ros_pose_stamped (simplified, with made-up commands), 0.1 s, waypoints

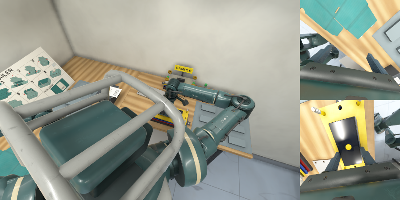R 383 -322 923, 1 -1 -100, -81 59 -1, 61. L 320 221 998, 0 0 -100, 100 -10 0, 110. Base. Camera -78 -51 1654, 60 -20 -77, -29 -96 2
right_pose: {position: {x: 0.3827, y: -0.3225, z: 0.9231}, orientation: {x: -0.455, y: 0.891, z: -0.007, w: 0.003}}
right_gripper: {position: 0.0613}
left_pose: {position: {x: 0.3200, y: 0.2205, z: 0.9978}, orientation: {x: 0.741, y: 0.672, z: 0.001, w: 0.002}}
left_gripper: {position: 0.1100}
base: {forward: 0.0000, left: 0.0000, turn_left: 0.000}

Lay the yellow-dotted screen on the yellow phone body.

right_pose: {position: {x: 0.3822, y: -0.3199, z: 0.9175}, orientation: {x: -0.455, y: 0.890, z: -0.007, w: 0.002}}
right_gripper: {position: 0.0584}
left_pose: {position: {x: 0.3201, y: 0.2203, z: 0.9977}, orientation: {x: 0.741, y: 0.672, z: 0.004, w: 0.004}}
base: {forward: 0.0002, left: -0.0001, turn_left: 0.000}
